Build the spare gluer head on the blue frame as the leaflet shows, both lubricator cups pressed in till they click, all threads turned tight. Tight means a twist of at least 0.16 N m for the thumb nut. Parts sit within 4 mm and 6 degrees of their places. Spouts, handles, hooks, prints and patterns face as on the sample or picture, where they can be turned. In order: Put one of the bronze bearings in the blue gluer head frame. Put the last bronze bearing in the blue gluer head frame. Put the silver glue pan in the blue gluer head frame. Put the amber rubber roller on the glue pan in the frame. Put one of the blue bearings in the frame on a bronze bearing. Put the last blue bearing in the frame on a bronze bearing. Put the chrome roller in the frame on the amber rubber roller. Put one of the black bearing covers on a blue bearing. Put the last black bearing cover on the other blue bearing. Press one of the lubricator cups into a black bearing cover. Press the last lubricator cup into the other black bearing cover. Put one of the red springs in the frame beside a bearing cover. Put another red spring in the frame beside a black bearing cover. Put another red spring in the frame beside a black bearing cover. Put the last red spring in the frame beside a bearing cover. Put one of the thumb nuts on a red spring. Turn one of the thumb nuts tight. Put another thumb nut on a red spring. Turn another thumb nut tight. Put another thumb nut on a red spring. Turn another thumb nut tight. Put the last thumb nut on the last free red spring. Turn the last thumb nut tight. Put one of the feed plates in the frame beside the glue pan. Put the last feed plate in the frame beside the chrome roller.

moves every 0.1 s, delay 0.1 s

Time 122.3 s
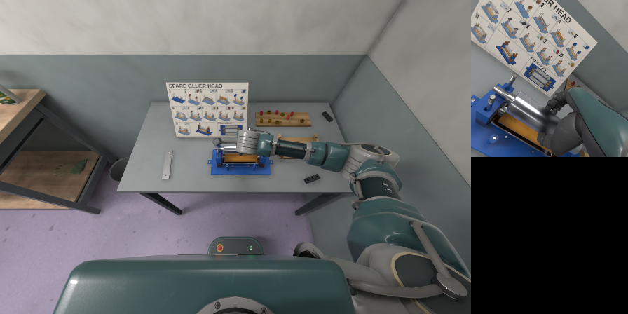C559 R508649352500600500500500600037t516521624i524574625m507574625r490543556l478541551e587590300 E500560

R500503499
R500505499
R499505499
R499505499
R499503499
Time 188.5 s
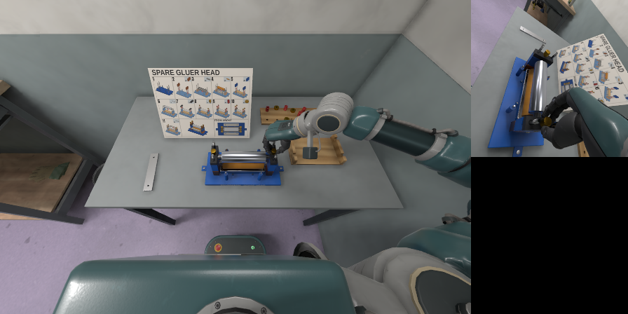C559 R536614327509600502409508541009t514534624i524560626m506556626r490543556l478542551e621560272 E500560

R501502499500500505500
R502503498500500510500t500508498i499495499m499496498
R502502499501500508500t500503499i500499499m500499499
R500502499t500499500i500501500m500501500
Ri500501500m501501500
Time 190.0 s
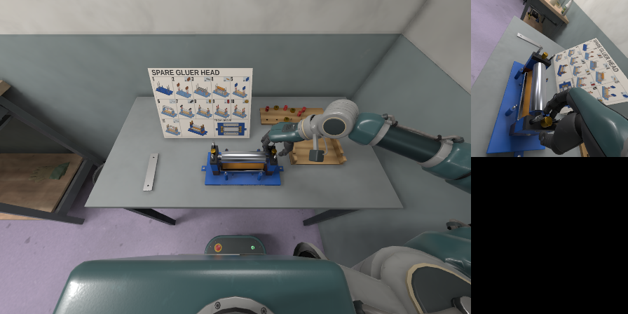C559 R536616327499600502409499541030t514524624i524569625m506569625r490539563l479540556e623560268 E500560

Rl500500502
Rr500501501
Rr500501501l500500502
R499498499r500501501
R499491499l501500501
R499483500
R499474507500502500500
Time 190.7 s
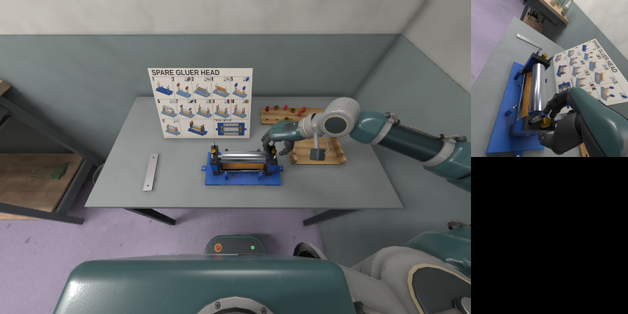C559 R536614327499600502409498541030t515524624i524569625m506569625r490540566l479539560e623560268 E500560

R501471517499505500500
R502480532499508500500
R503494544500509500500e490500523
R504506550500510500500e488501526
R504512551500511500500
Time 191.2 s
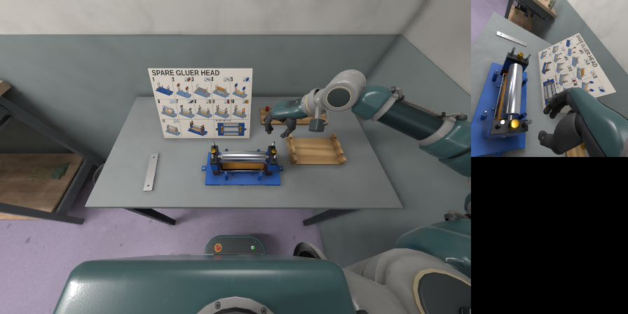C559 R538606342499600502414499551030t515524624i524569625m506569625r490540566l479540560e620559275 E500560

R504514551500511500500
R505514551500511499500
R505516550500511499500
R504516550501511500500
R504516550501511500500
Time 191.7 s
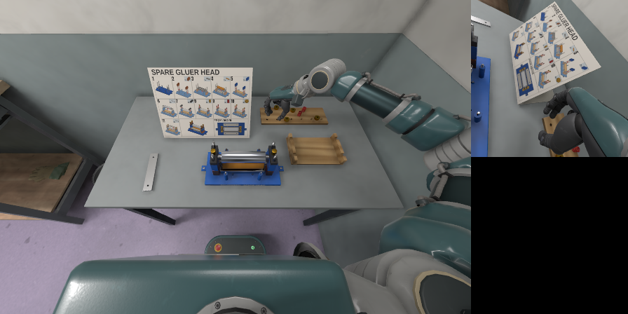C559 R540612369500600500425500567030t515524624i524569625m506569625r490540566l479540560e611561289 E500560

R505516551501511500500e474505528
R505517551501511499500e471506528
R504518550501511499500e467509528
R504523546500511500500e465513525
R504526541500511500500e463513524
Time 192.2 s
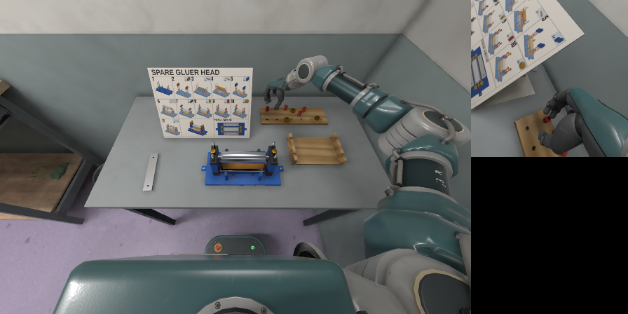C559 R543622396500600500440500580030t515524624i524569625m506569625r490540566l479540560e597566303 E500560

R503525529501508499500e470512517
R501520516501505499500
R501512506501503499500
hold
hold
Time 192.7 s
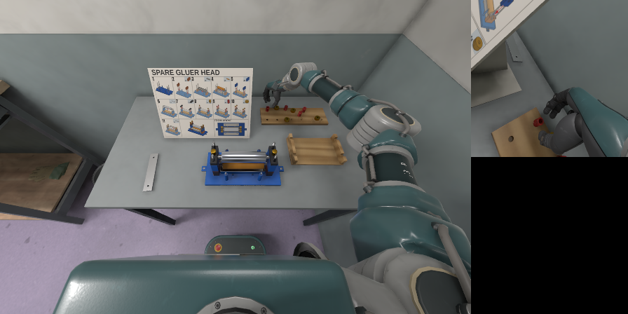C559 R544631407500600500449500586030t515524624i524569625m506569625r490540566l479540560e584570310 E500560

hold
R497503500
R496506502
R495512503
R495515504t500502501i499498501m500498500
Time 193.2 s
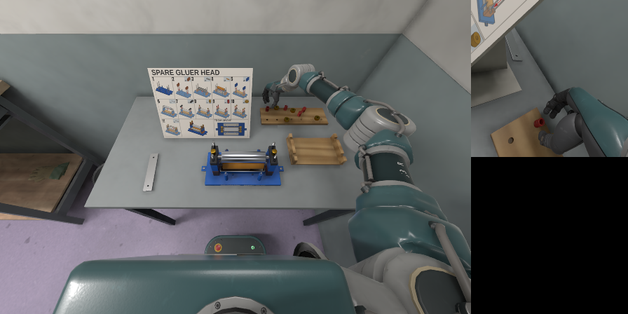C559 R544633408500600500449500586030t515524624i524569625m506569625r490540566l479540560e583571311 E500560

R496516502501500500500t500503500i499500500m500498499
R498514500t501509498i499496499m500495498r500500498l500500498
R499510499t500501500i500499500m500499500r499500500l500499500
R498505499m500501501r500500501
R499501499500500500500l500500501
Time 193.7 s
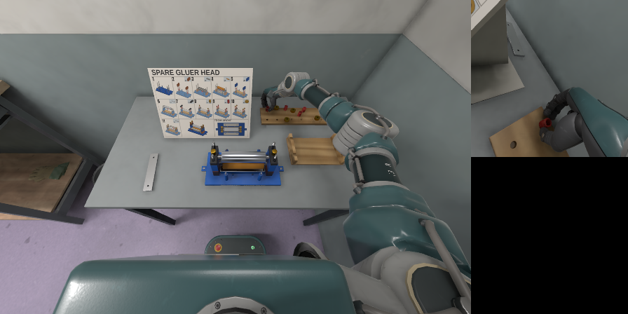C559 R543641410500600501449499586023t516529624i523567625m506566625r490540565l479539559e578575312 E500560

hold
Rt500499500
Rt500503500i500497500m500497500
Rt500506500i500495500m500495500
R499499498i500494500m500495500
Rt500502500i500497500
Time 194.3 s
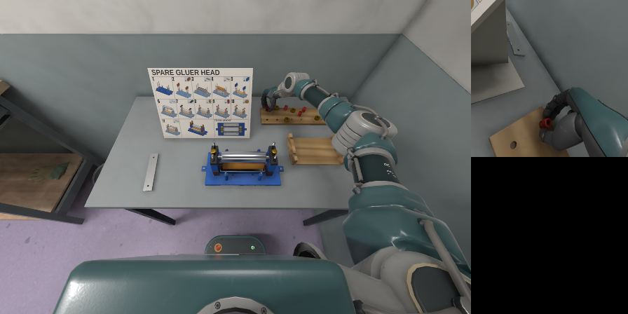C559 R543641410500600500449500586018t515531625i524564626m506564625r490540566l479539560e578576312 E500560

Rt500505499i500497499m500497499r500500499l500500499
Rt500502500i500498500m500498500r499500500l501500500
Rt500505498i500497499m500497499r500500499
Rt501511496i499494498m500495498r500500497l500500498
Rt502517494i499492497m499492496l500500497
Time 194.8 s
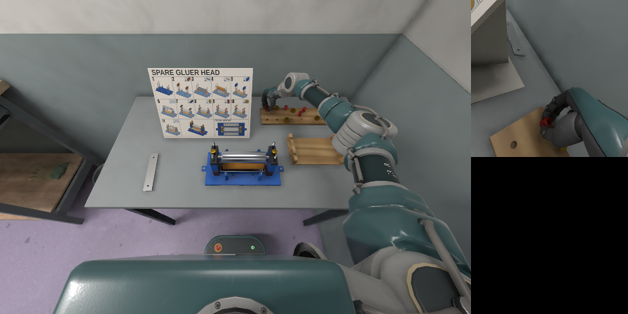C559 R543641410500600500449500586011t515534624i524560625m506561625r490540566l479539560e578576312 E500560

Rt502515495r500500497
Ri498492497r500500497l501501497
Ri498491497r500500497
Rm500494498r500500497l500501498
Rt501514495r500501497l500500498
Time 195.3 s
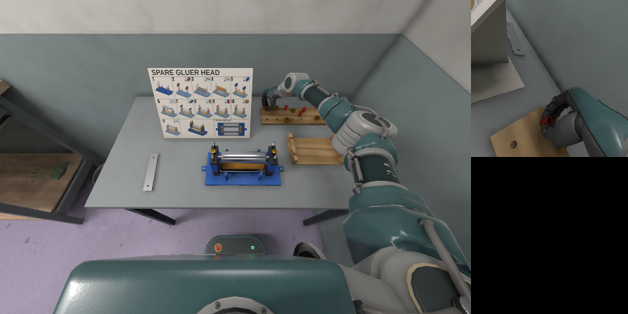C559 R543641410500600500449500586008t515536623i524559625m506559624r490540561l479540555e578576312 E500560

R499498498
Rr500501498l500501498
Rt502513496i498492498m500495498
R499499498t502512496i498493498r499501498l500501498
Rt502511496m500496498
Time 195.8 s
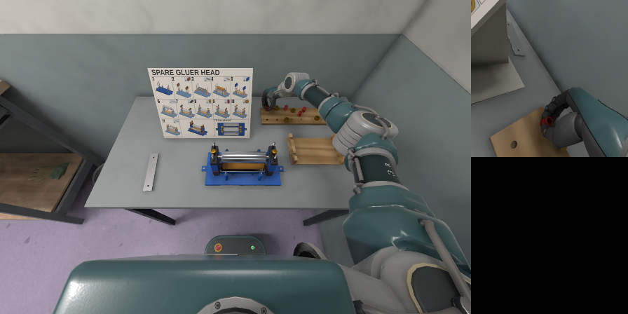C559 R543641409500600500449500586007t515536623i524559625m506559624r490541557l478541552e578576312 E500560

R499496498t501508498i499494498m500497499r500501499
R499491498t501506498i499495498m501498499r500501500
R498482493t501505498
R496471485t501505499i499496499m500499500
R495466474500498500500t501507498m500498499e530482488
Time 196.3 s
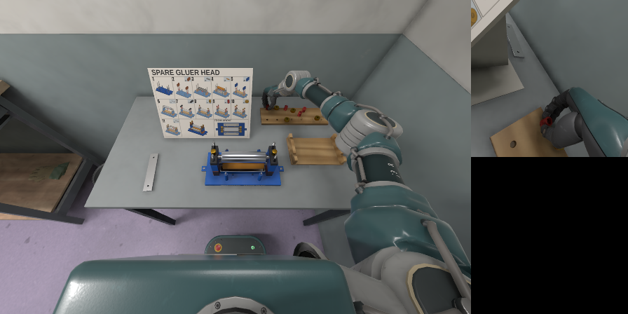C559 R543638408500600500449500586009t515535624i523559625m506559625r490542556l478542551e581574311 E500560

R493468463500495500500t501511497i499493498m500496499e534482483
R491474456500491500500t501509497e534487478
R488478452500486501500t501507498i499495498m500497499e530492478
R486482451500483501500t501504499i499496499m500499499e525494480
R483483451500482500500t500503499i499497499l500500501
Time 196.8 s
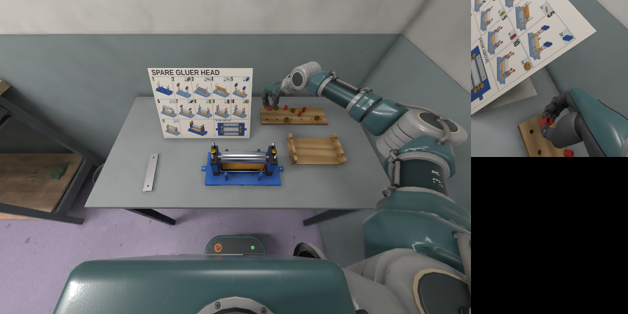C559 R539623390500600501439499579008t515535624i524559625m506559625r490543556l478542551e598566302 E500560

R479483452499482500500t500502500i499498499m500500499r500500502l500500502
R475483454499482500500t500501500r500499503l501499502
R472483457500482501500t501504499i500497499l501499502
R468483459500482501500t501507498i500496499m500498500r499500500l501500500
R467484460499482500500t501509497i499495498r500501498
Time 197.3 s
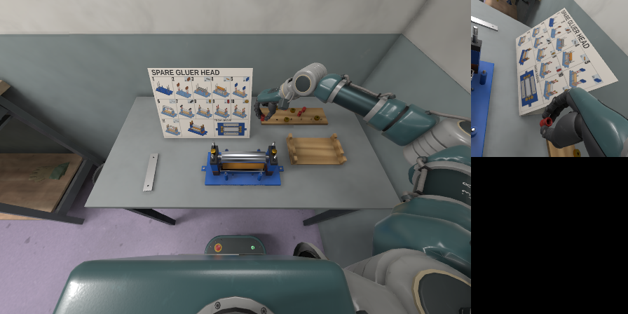C559 R528615366499600502417498556010t515534624i523559625m506560624r490542559l479541553e606564295 E500560

R465484461499483500500t501509497m500496499l500501498e497494505
R464484462500483501500t501507498m500497499r500501498
R464484463500483501500
R463484463500482500500t502509497i499494498m500496498
R463484464500482500500
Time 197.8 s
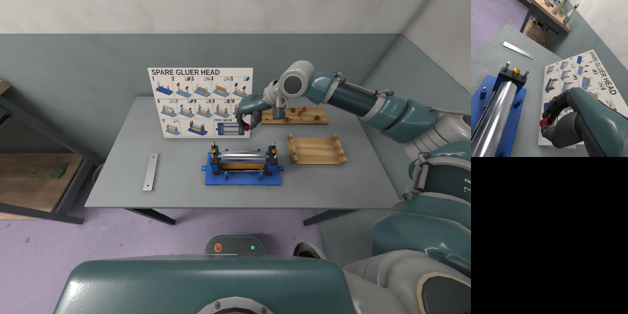C559 R511606346498600501404498528009t515535624i523559625m506560625r490543556l478542551e604561297 E500560

R462484464499485501500
R463484464499489501500t501510497
R463489464500492500500t501512496i499493498m499495498e482495516
R464496466e480495516
R470504472t502512496m500495498e482498513
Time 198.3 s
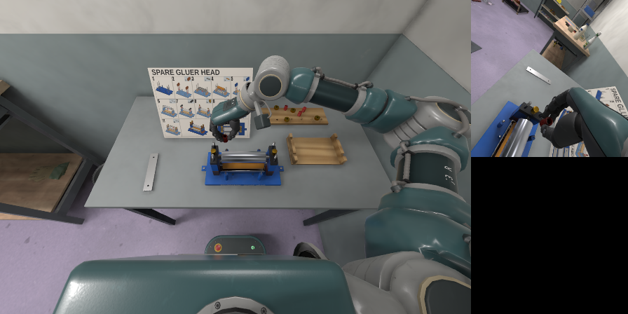C559 R491599326498600501400498503008t515536624i524559625m506559624r490543556l478542551e593559307 E500560

R481510482t502511497
R490510491
R496506496t502509497i498494498m500497499
Rt501507498i498495498m500498499
Rt501504499i499496499m500499500
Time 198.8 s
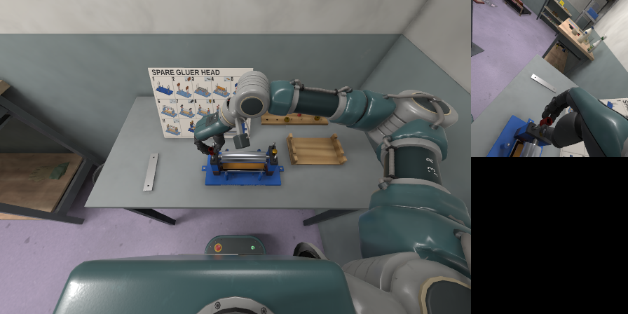C559 R484602319498600500400498503008t515536624i524559625m506559625r490543556l478542551e590560310 E500560

Rt501503499i499497499
Rm500499500r500500501l500500501
Rt501503499m500499500r500499501l500499501
R500501500i500497499r500499502l501499502
Rt501506498i500496499m500499499r500500501l501500501
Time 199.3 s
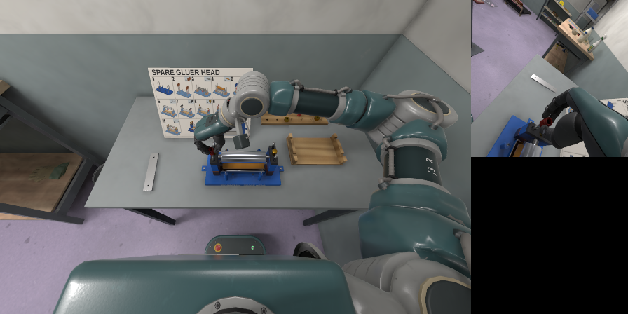C559 R484602319498600500400498503010t515534624i523559625m506559625r490542557l478541552e590561310 E500560

Rm500498499r500501499
Rl500500499
Rt501508498i499495498m500497499l500500499
Rt501510497i498494497m500496498r500500499l500500499
R499501498
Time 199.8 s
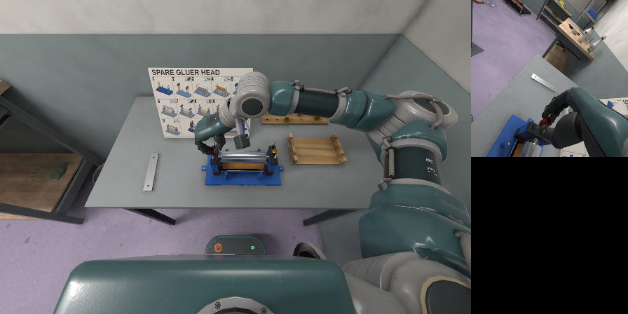C559 R484603320498600500400498503009t515535624i524559625m506559625r490543557l478541552e590561309 E500560

R498503498t501509497i499494498l500501499
R499506499499500500500t502513496i499492498m500495498
R499507499t502515495m500494498
R499507499i498491497r500501499
R499506499t502512496i498492497
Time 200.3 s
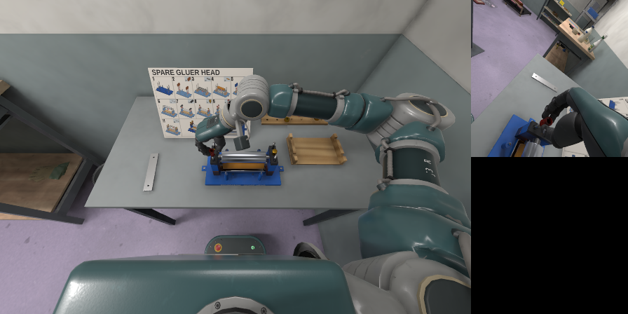C559 R484605319498600499400498503008t515536624i524558625m507559625r490543556l478542551e590562309 E500560

Rt501509497i498493497m499496498
Rt501507498i499495498m499497499
Rt501506498m500498499
Rt501507498
R499501498t501508498m500497499
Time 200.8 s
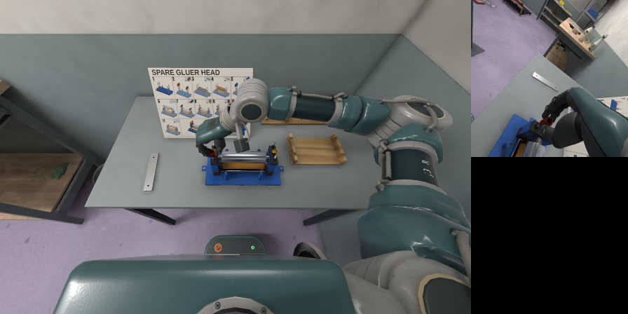C559 R484606319498600499400498503009t515535624i524558625m506559625r490543556l478542551e590563309 E500560

R499506498
R499511499t501509497i499494498
R499516499t501508498
R499517499t501507498i499495499
R499512499t501506499m500498499
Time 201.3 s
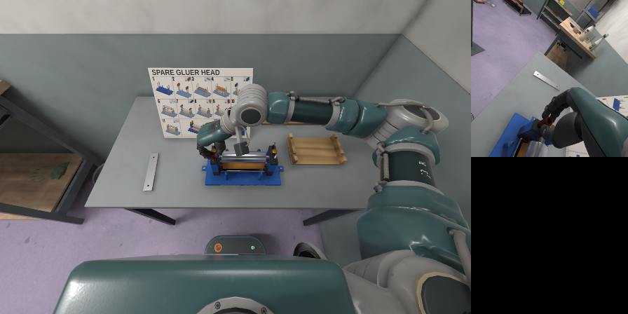C559 R484611319498600499400498504008t515535624i524558625m506559625r490543556l478542551e590565309 E500560

R499507499t501504499i499497499
Rt500502500i500499500m500499500
Rt500500499i500501500m500501500
Rt500499500i500501500
Rt500498500i500502500m500502500
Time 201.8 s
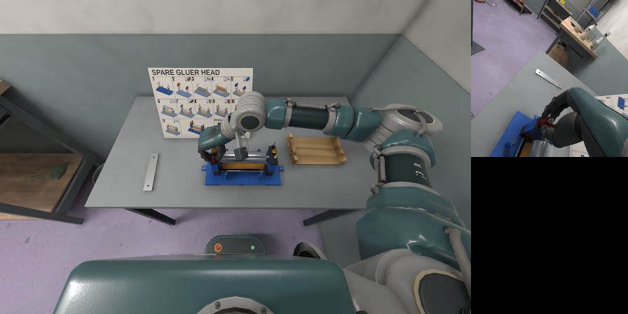C559 R484614319498600499400498503010t515534624i524559626m506560625r490543556l478542551e590567308 E500560

Rt500498500i500502500m500503500
Rt500494500i500506500m500506500r500499501l500499501
Rt500492500i500508500m500507500r500500503l500500503
Rr500499504l500499504
Rm500503500r500496505l501498506
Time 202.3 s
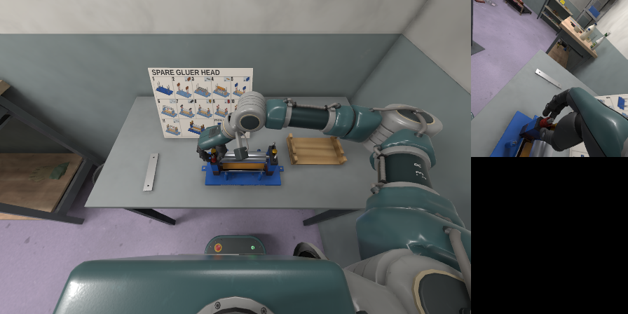C559 R484614319498600499400498503023t515528624i524566625m506566625r490543557l478542552e590567308 E500560

Rr500498506
Rl500500502
Rr500501503l500500502
Rr500500502
hold
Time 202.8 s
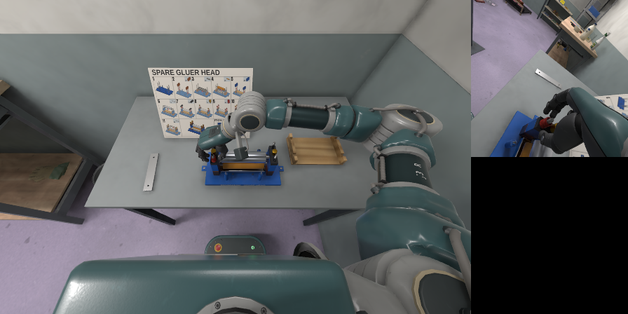C559 R484614319498600499400498503029t515525624i524569625m506569625r490541565l478540559e590567308 E500560

Rl501499501
hold
R499498499
R499492499
R500484499
R504475504501503500500
R510471511500507500500t500499500i500501500m500501500
R520478521500511499500
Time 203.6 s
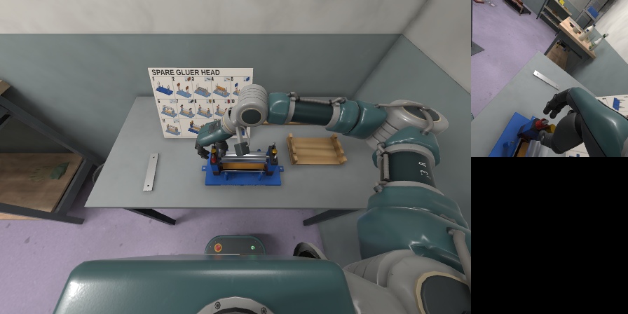C559 R485608320497600500400497505029t515525624i524569625m506569625r490540566l479539560e591564308 E500560

R528489530500513499500e521491486
R533499535500514500500e522495483
R534506537500514500500e521497483
R534510536500515499500e518501484
R534510536500515499500
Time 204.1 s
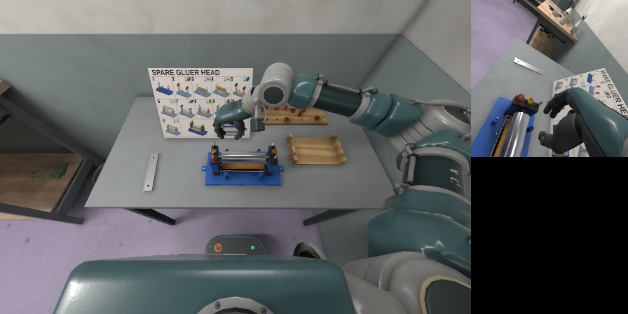C559 R501604338498600500405498530031t514524624i524570626m506570625r490540566l479539560e601560300 E500560

R534511536500515499500
R534511537501514500500
R534510536501514500500
R534510536500515499500
R533510536500515499500
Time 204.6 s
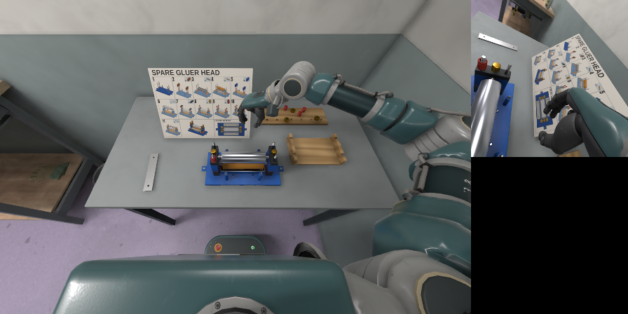C559 R517609356498600501414498552031t514524624i524570626m506570625r490540566l479539560e606562296 E500560

R533511536500515499500
R534511536501515500500e500501500
R534510536501515500500e498499503
R535509536500514499500
R534510536500514499500
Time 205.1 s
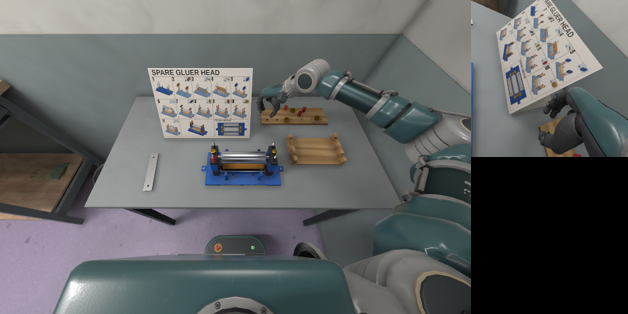C559 R536615375498600501431499573031t514524624i524570626m506570625r490540566l479539560e606562295 E500560

R533510536501515499500
R533511536501515499500
R533511536500515500500
R533513535500515500500
R531517533501514499500
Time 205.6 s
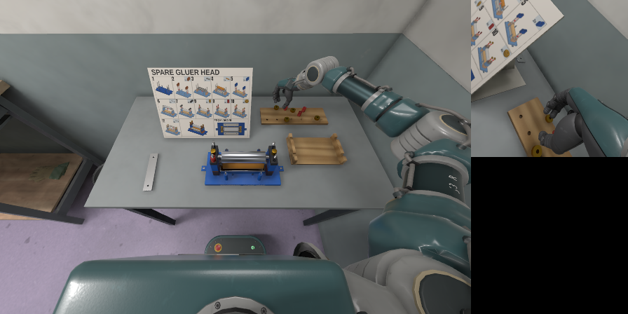C559 R554620395499600500453500588031t514524624i524570626m506570625r490540566l479539560e601565300 E500560

R528521529501513499500
R519521521500511499500
R510518512500507500500
R503510504501503500500
hold
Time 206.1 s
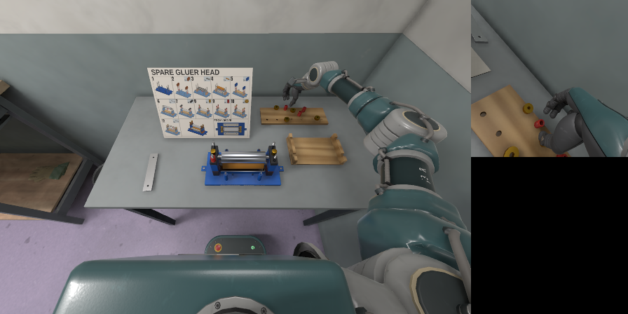C559 R567631409499600500473500596031t514524624i524570626m506570625r490540566l479539560e591570306 E500560

hold
hold
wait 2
R498498499
hold
R498498498
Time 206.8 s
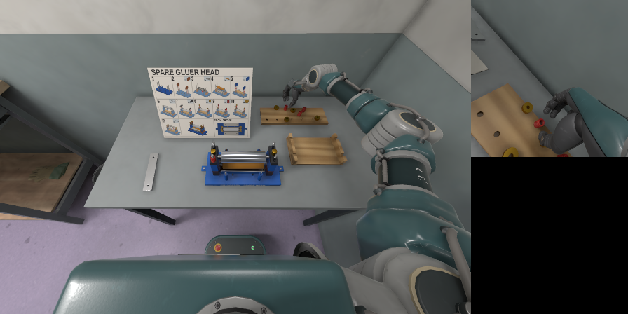C559 R567631409499600500473499596031t514524624i524570626m506570625r490540566l479539560e591570306 E500560

hold
hold
hold
R499502500
R499506502
R499512504
